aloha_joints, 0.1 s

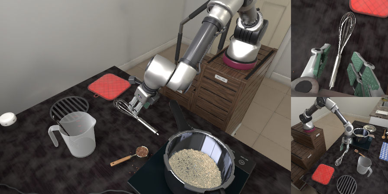R joints 89 49 84 -29 52 -70, 121 -755 110, -38 0 -93, 1 100 0, 52. Camera 549 -1190 704, -50 56 -66, 73 69 2
[1.552, 0.850, 1.461, -0.500, 0.902, -1.214, 0.47]

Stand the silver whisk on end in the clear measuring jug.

[1.549, 0.857, 1.482, -0.524, 0.876, -1.193, 0.47]
